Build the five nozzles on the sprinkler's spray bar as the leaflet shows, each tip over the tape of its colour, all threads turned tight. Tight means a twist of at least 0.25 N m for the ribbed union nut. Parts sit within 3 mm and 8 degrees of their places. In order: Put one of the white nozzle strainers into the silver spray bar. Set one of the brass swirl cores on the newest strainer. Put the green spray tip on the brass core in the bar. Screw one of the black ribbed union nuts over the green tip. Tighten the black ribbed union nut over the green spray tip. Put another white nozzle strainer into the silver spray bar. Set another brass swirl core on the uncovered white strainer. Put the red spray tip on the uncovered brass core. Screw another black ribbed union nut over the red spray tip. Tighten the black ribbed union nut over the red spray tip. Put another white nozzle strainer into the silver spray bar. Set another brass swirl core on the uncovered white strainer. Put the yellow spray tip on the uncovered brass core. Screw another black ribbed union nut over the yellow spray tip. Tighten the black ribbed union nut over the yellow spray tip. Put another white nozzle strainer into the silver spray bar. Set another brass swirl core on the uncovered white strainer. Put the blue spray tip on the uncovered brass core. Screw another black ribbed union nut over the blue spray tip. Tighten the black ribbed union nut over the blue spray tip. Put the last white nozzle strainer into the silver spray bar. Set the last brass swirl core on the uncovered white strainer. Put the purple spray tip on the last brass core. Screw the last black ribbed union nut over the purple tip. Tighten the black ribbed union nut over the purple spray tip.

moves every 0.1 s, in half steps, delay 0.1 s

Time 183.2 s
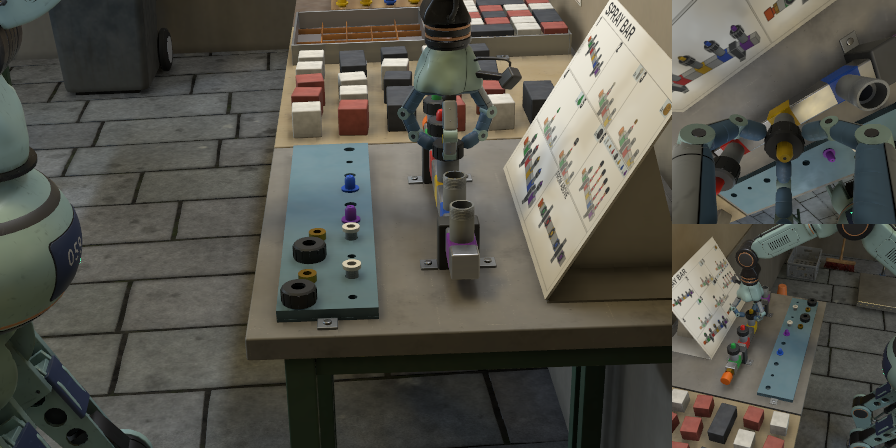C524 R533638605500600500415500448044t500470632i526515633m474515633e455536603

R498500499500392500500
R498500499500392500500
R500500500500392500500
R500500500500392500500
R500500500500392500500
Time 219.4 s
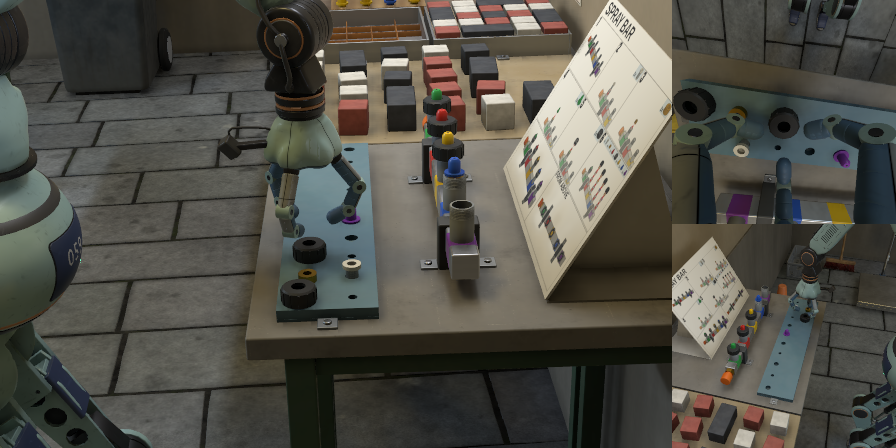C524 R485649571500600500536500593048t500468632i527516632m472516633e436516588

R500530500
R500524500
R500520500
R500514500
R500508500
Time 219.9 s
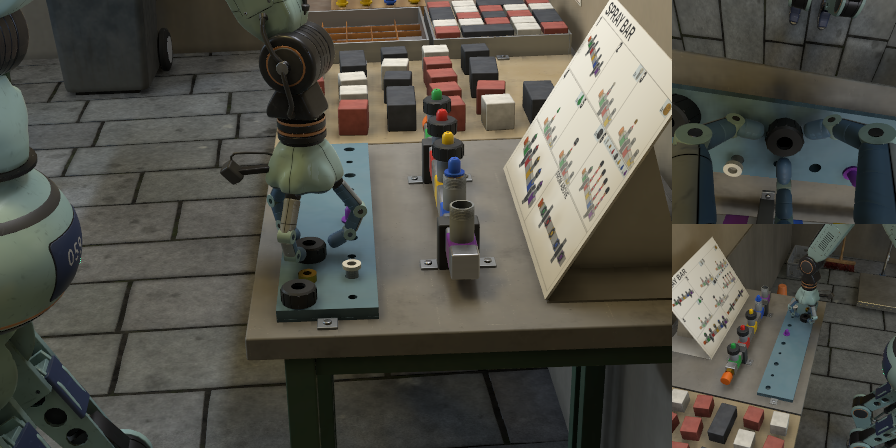C524 R485657571500600500536500593048t500468632i527516632m472516633e440521587

hold
hold
hold
Rt500504500i496498500m504498500
hold
Rm504498500
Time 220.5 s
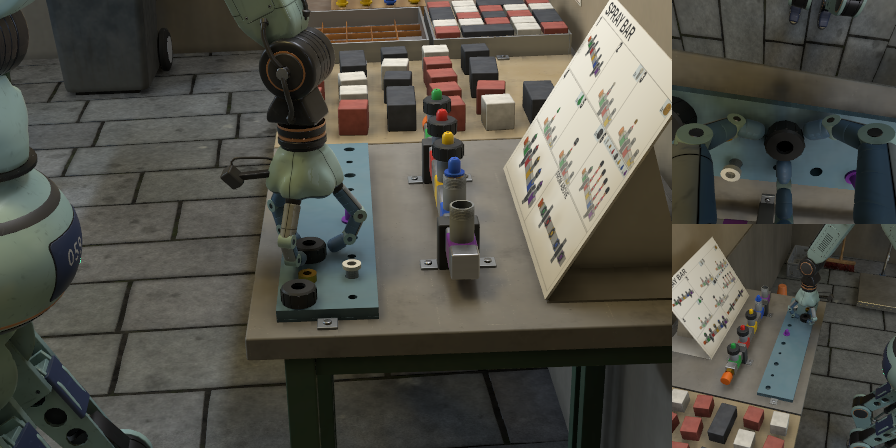C524 R485658571500600500536500593044t500470632i526515632m474515633e441521586

Rt500506500i496498500m504498500
Rt500501500i499500500m501500500
Rt500503499i496498498m505497498
Rt500506497i492495495m509494495
Rt500508496i489493494m511493493
R500490500t500508496
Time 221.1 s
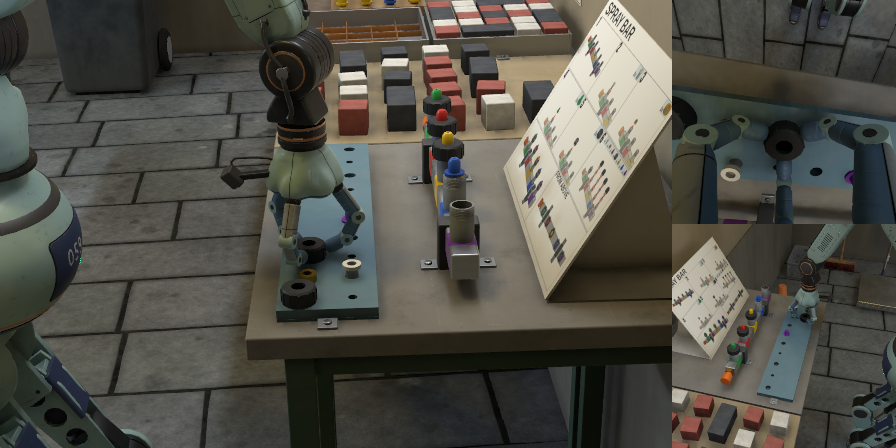C524 R485658571500600500536500593038t500473632i523514632m477513633e441521586

R500470500
R502444501500496500500m510495495
R504420501500492500500
R512412503500482500500
R525414505500472500500
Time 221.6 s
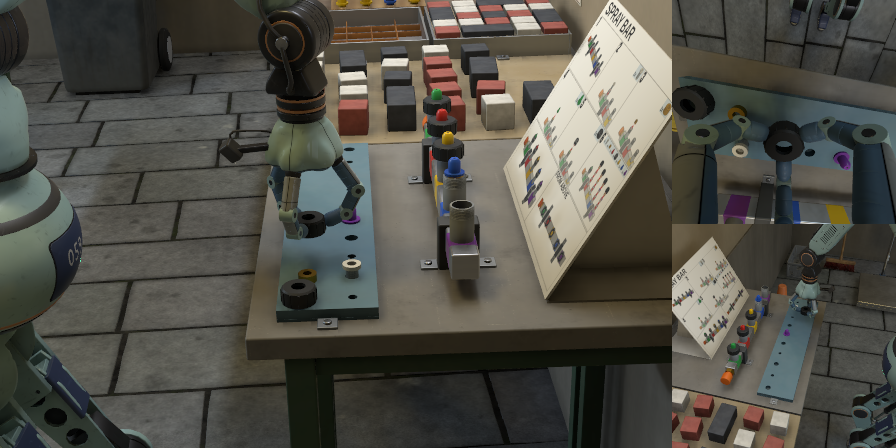C524 R486646571500600500534500594037t500474632i523513631m477513632e434515588

R537424509500466500500
R547440510499464502500
R555454510499464502500
R561468512500464500500
R565478513501464498500
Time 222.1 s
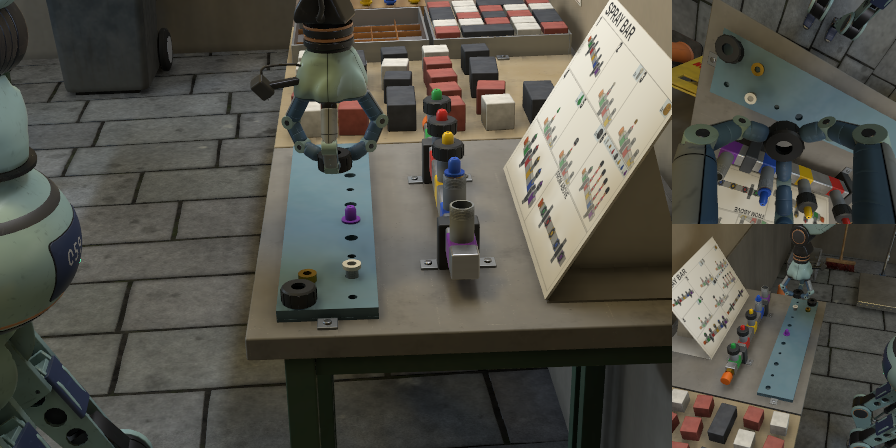C524 R496627573499600500504500600037t500474632i523513631m477513632e430512591

R566488516500464500500
R570494517500464500500
R573498515501464498500
R579500515501464498500
R583502516500468500500
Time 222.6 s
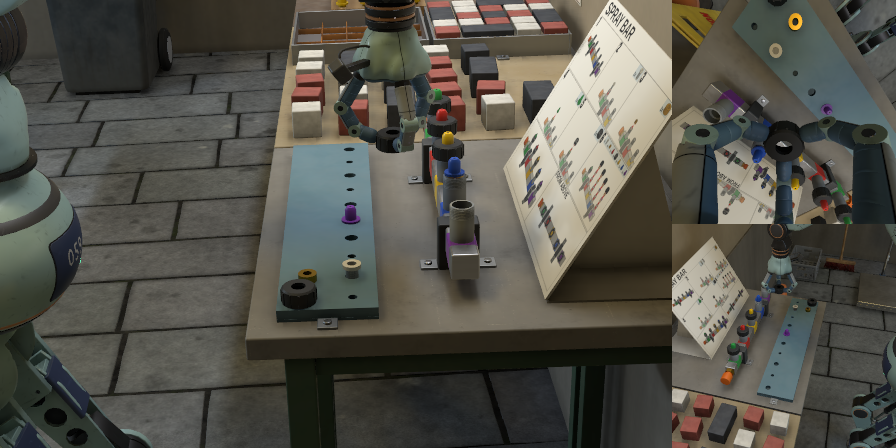C524 R515624577500600500469500595037t500474632i523513631m477513632e440520592

R575506516500476500500
R557510513501486498500
R533508508
R512504501
hold
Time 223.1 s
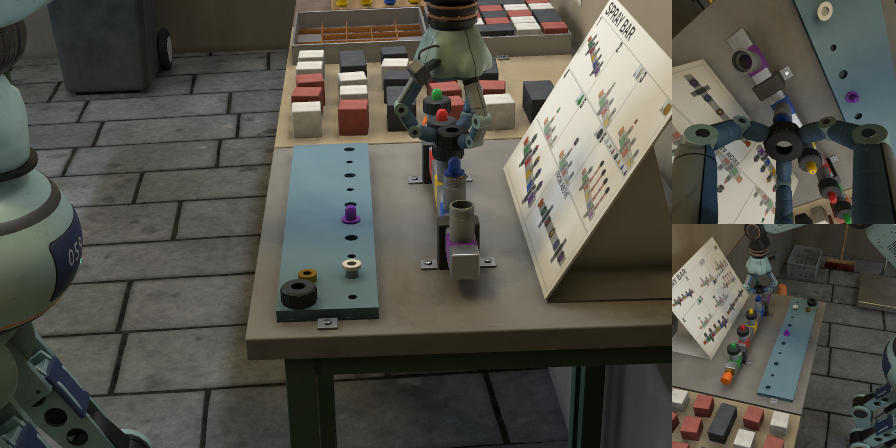C524 R532626581499600500452500588037t500474632i523513631m477513632e452532592

R500500500
hold
hold
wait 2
R500518500
R500534500
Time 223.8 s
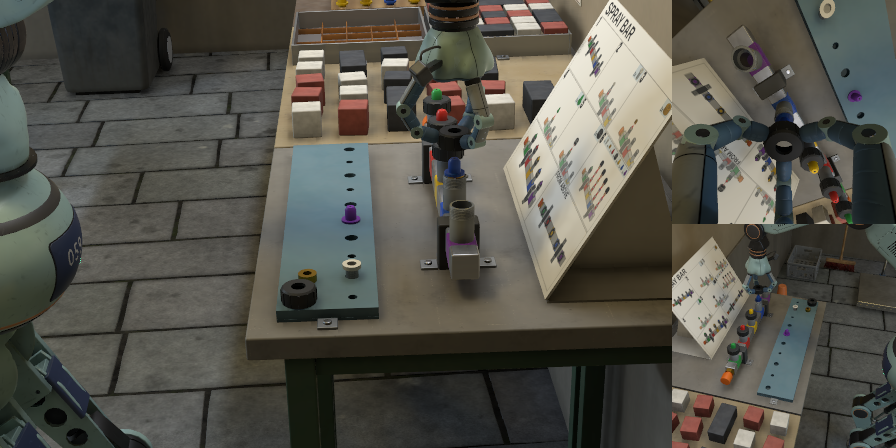C524 R533626581500600500452500588037t500474632i523513631m477513632e452532592

R500540500
R500536500
R500530500
R500522500
R500514500
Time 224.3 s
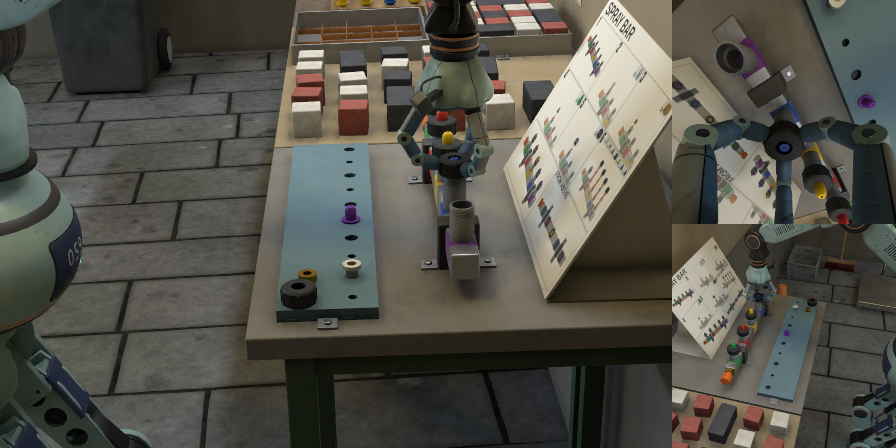C524 R533635581500600500452500588037t500474632i523513631m477513632e455535592

R500508500
hold
Rt500508495i491493495m510496495
R500500500
hold
R500500500500508500500
R500500500500544500500
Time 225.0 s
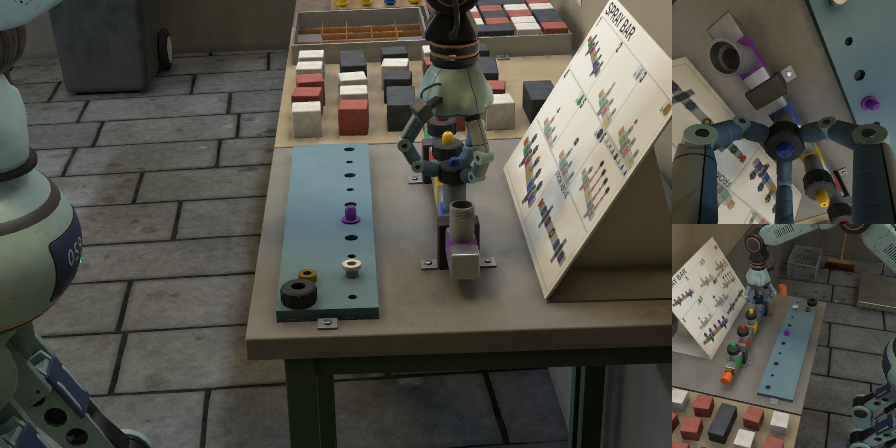C524 R533637581500600500452500588037t500474632i523513632m477514632e455536592

R500500500500582500500
R500500500500600500500
R500500500502604501500
R500500500502606501500
R500500500500604500500
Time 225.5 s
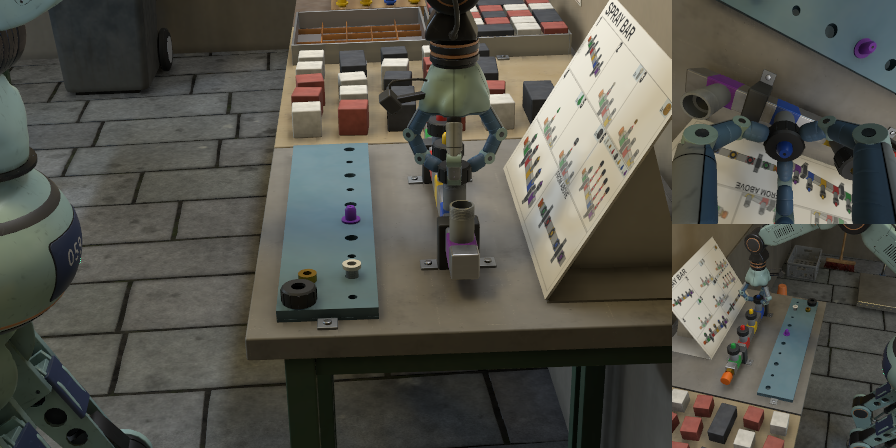C524 R533637581500600500521500598037t500474632i524513632m478514632e455536592

R500500500500604500500t500508496i490494495m509494495
R500500500502606501500
R502500501502604501500
R502500501500604500500
R502500501500606500500
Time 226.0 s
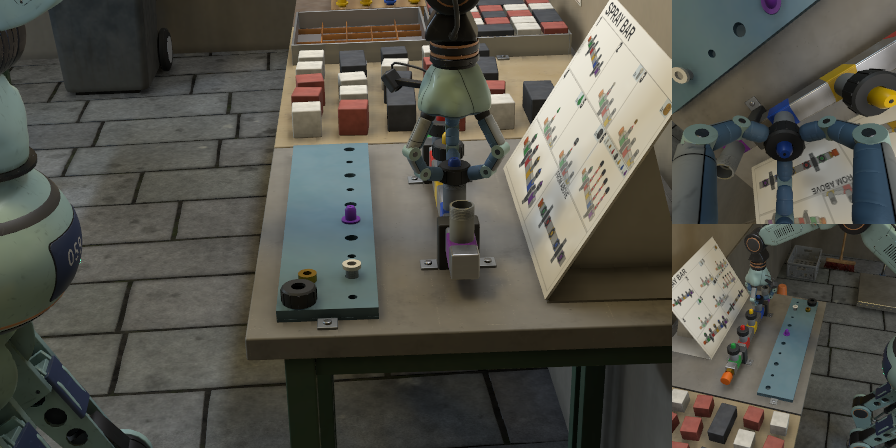C524 R533637581500600500593500536037t500474632i524513632m478514632e455536592

R502500501500604500500
R502500499502604501500
R501500498502604501500
R501500498500606500500
R502500499500606500500
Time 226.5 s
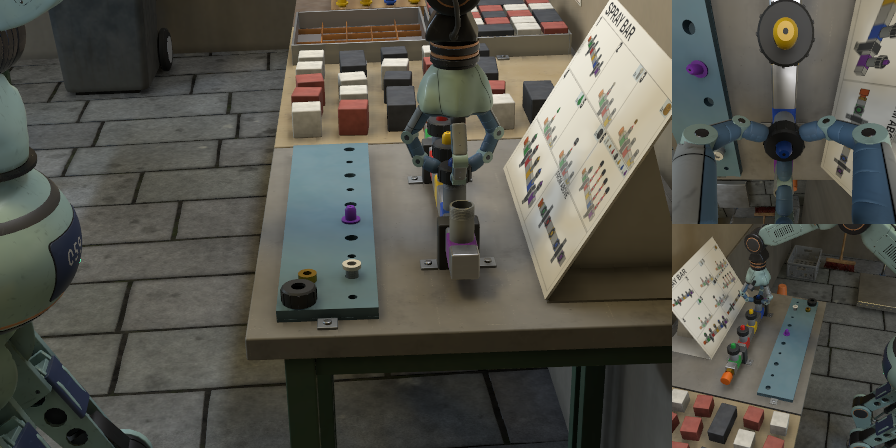C524 R532637581500600501582501442037t500473632i523513632m478514632e455536592

R502500499500604500500i490495495m508494496
R501500498500604500500
R501500498500604500500
R501500498500604500500
R501500498500606500500
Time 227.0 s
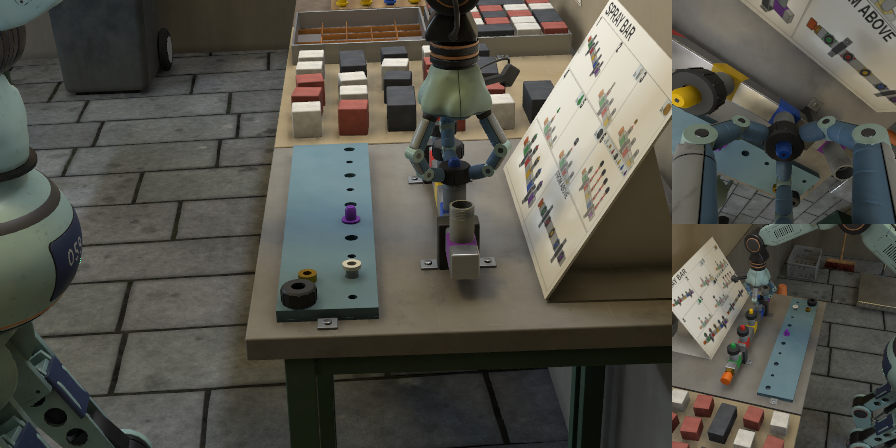C524 R533637581500600500496500400037t500473632i523513632m477513632e455536592

R501500498500606500500
R501500498500604500500
R501500498500604500500
R501500498500606500500
R501500498500598500500
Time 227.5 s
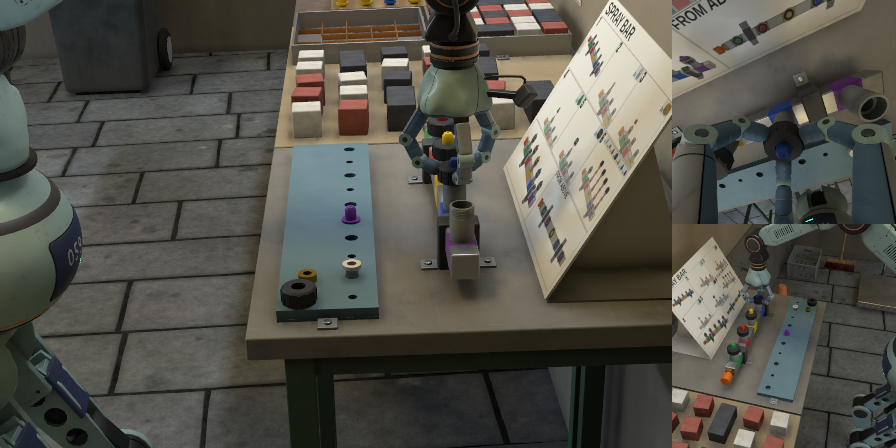C524 R533637581500600500414500449037t500473632i523513632m477513632e455536592

R501500498500560500500
R501500498500522500500
hold
hold
R501500498500492500500t500506497i493496497m508496497
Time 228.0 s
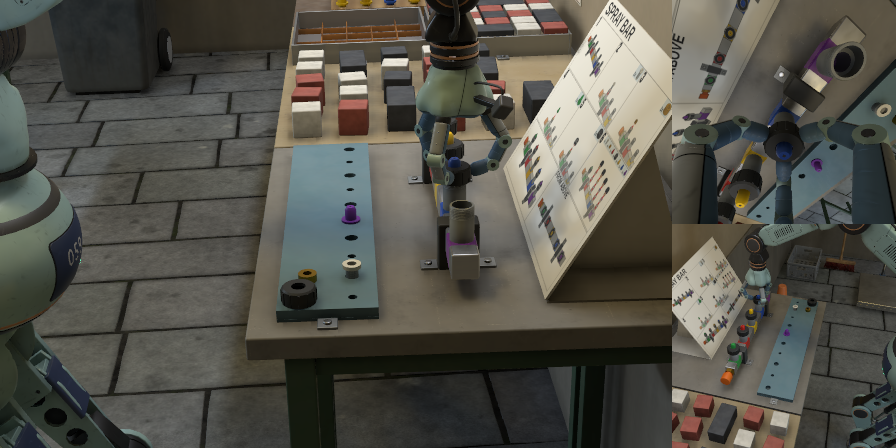C524 R533638581500600500400500494037t500474632i523513632m477513632e455536592

R501500498500484500500t500502499i498498499m503499499
R500500500500476500500t500499500i501500500m499501500
R500500500500466500500t500497500i503501500m498502500
R500500500500438500500t500496500i504501500m497502500
R500500500500408500500i503501500
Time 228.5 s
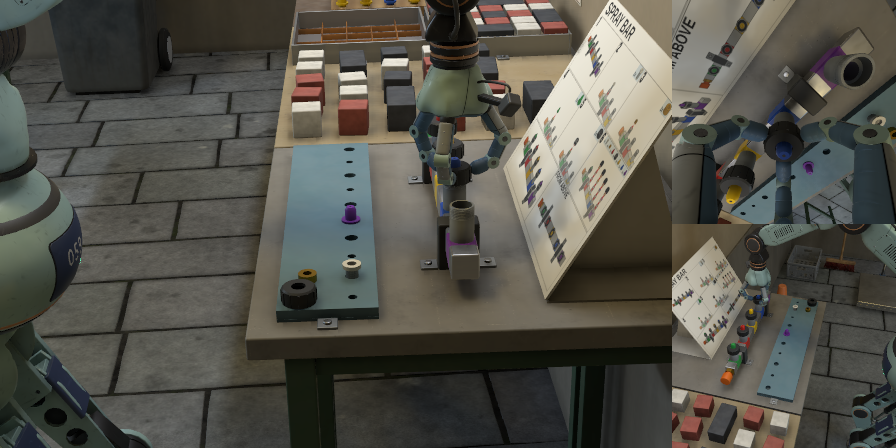C524 R533637581500600500403500477041t500472632i524515632m475514632e455536592

R500500500500394500500
R500500500500394500500
R500500500500392500500i501500500
R500500500498392499500
R500500500499392498500
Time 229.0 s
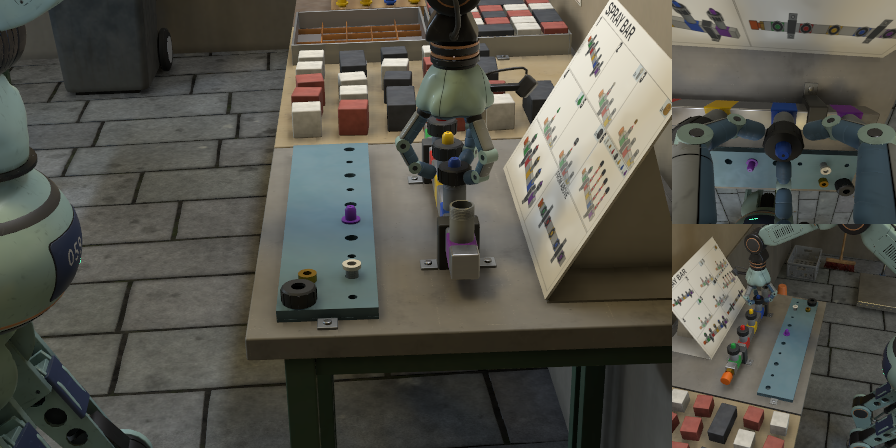C524 R533637581500600500462500407046t500469632i527516632m473515633e455536592

R500500500500394500500
R498500499500392500500t500499501
R500502500500392500500
R500500500500394500500
R500500500500394500500
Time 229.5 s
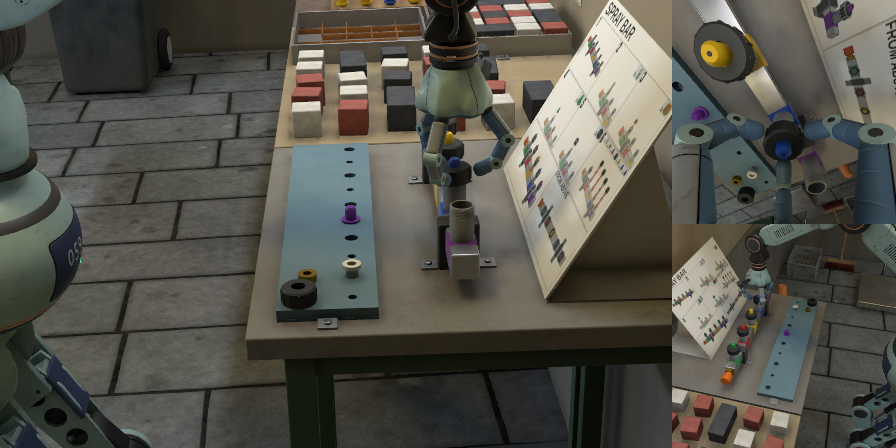C524 R533637581500600500559500420047t500469633i527516632m473515633e455536592

R500500500500392500500
R500500500498392499500
R500500500498392499500
R500500500500394500500
R500500500500394500500
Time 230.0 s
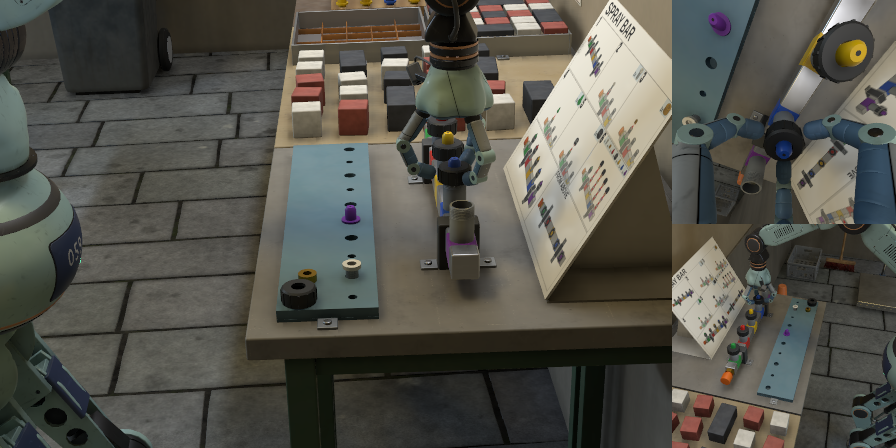C524 R533637581500600500600500508047t500468633i527516632m473515633e455536592

R500500500498392499500
R500500500498394499500
R500500500500392500500
R500500500500392500500
R500500500498392499500
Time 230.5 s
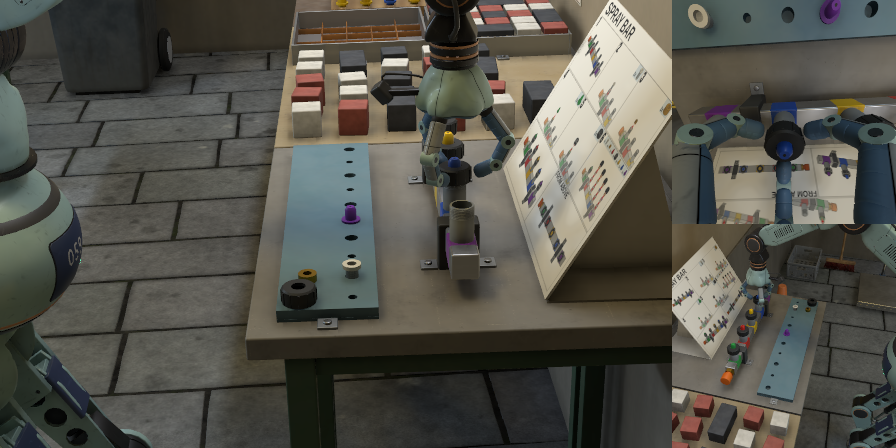C524 R533638581500600500546500589047t500468633i527516632m473515633e455536592

R500500500498394499500
R500500500500394500500
R500500500500392500500
R500500500500392500500
R500500500498392499500
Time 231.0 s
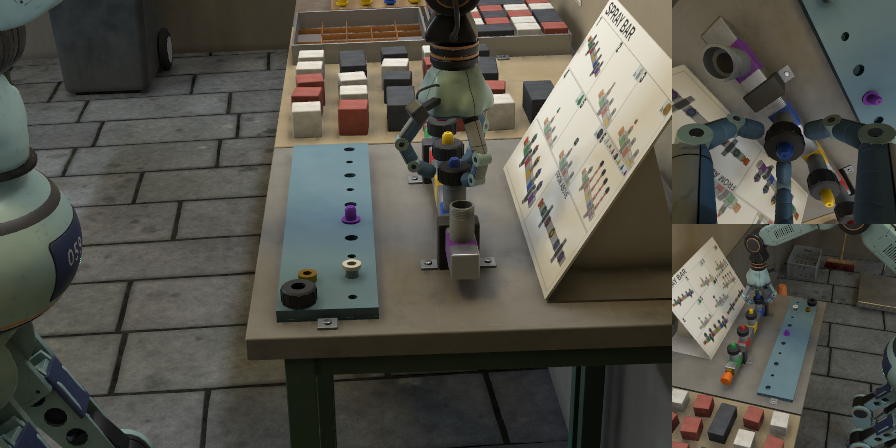C524 R533638581500600500449500586047t500468633i527515632m473515633e455536592

R500500500498400499500
R500500500500436500500
R500500500500478500500
hold
hold
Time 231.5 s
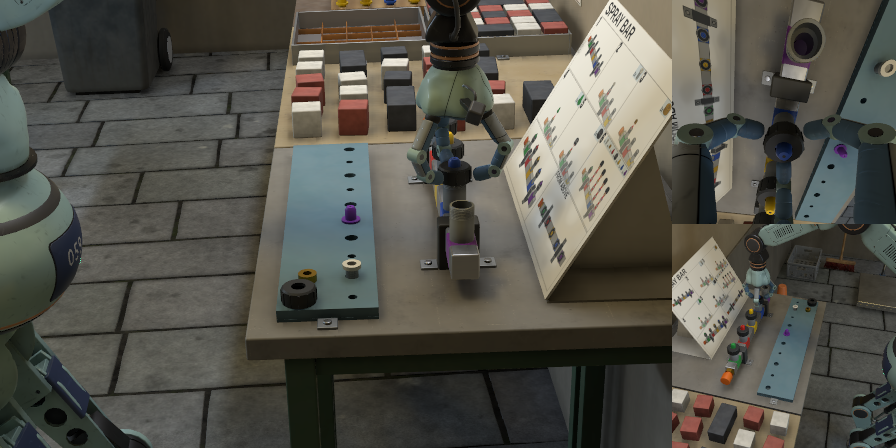C524 R533638581500600500406500534047t500468633i527516632m473515633e455536592

R500500500500504500500t500504500i496498501m504498500
R500500500500516500500
R500500500500552500500i496498500m504498500
R500500500500590500500t500506500i495497500m501500500
R500500500502606501500t500502499i497499499m502498499
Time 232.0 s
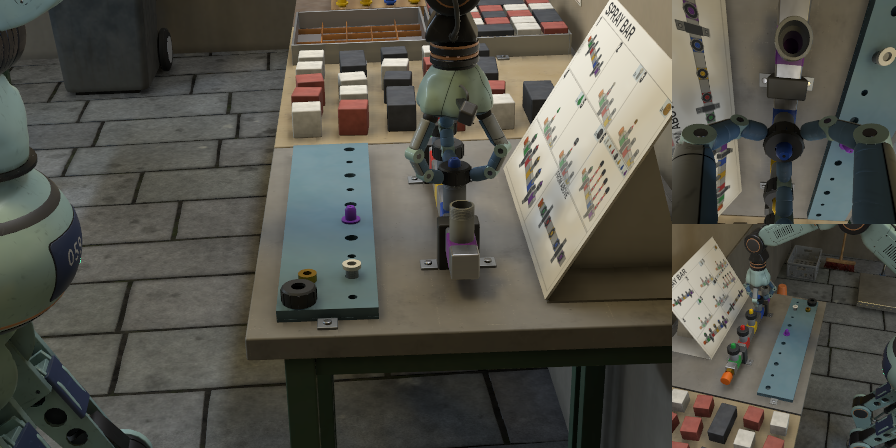C524 R533638581500600500414500550041t500472633i524514633m475515633e455536592

R500500500502610501500t500505497i494497496m506496496
R500500500500612500500t500507496i489495494m511493494
R502500501500610500500t500508496i489494493m511493493
R502498501500610500500t500507497i489495494m511493494
R500498500500610500500
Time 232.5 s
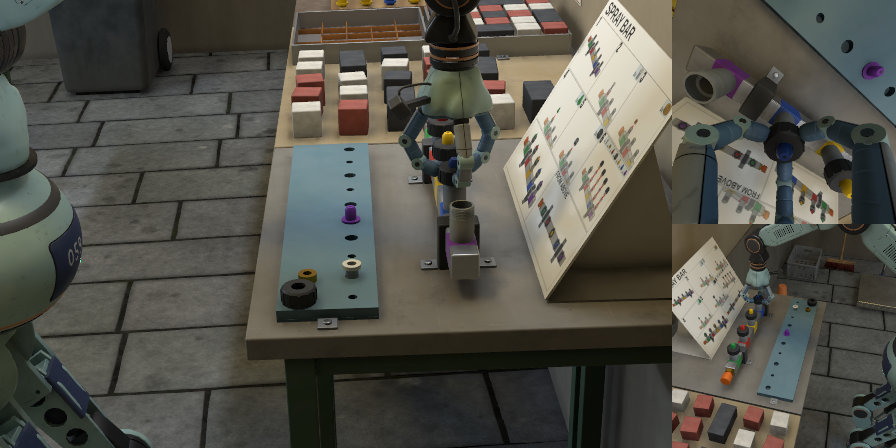C524 R533638581500600500498500600036t500474632i523512632m477514632e455536592

R500498500502610501500m510493495
R500498500502610501500
R502498499500612500500
R502498499500610500500
R501498498501610498500
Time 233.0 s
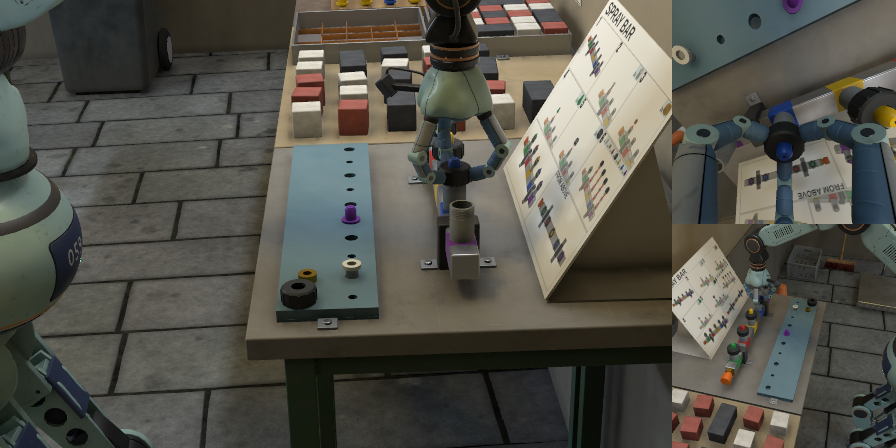C524 R533638581499600500585501552036t500474632i523512632m478514632e456536592

R501498498501612498500
R501498498502610501500
R501498498502610501500
R501498498500612500500
R501498498500610500500
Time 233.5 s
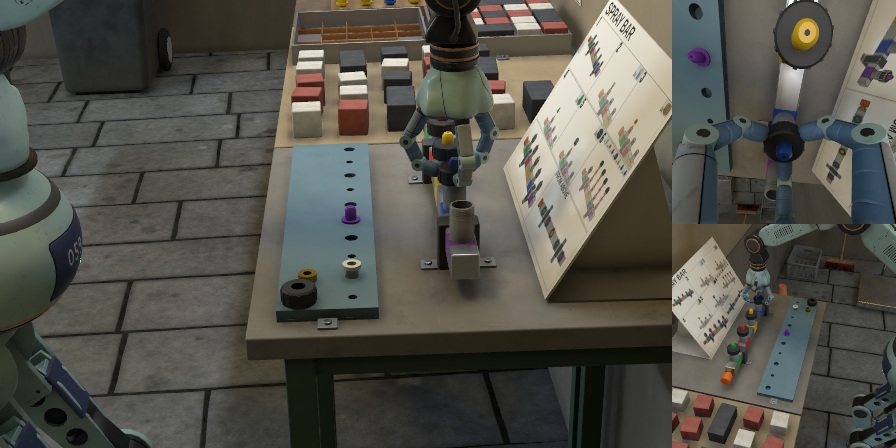C524 R533638581500600500588500453036t500474632i523512632m478514632e456536592

R501498498500610500500
R501498498500612500500i488497494
R501498498501612498500
R501498498501610498500
R501498498500610500500
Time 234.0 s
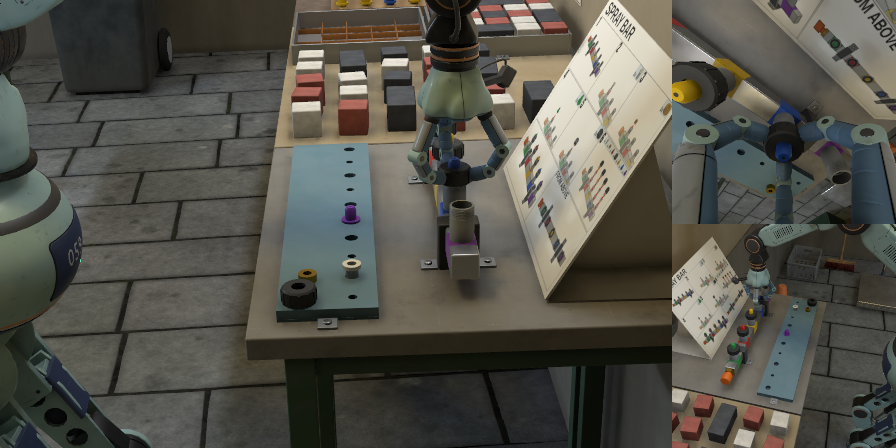C524 R533638581500600500503500400036t500474632i522513632m477513632e455536592

R501498498502610501500
R498498499502608501500
R498498499500610500500
R500498500500610500500
R500498500500602500500
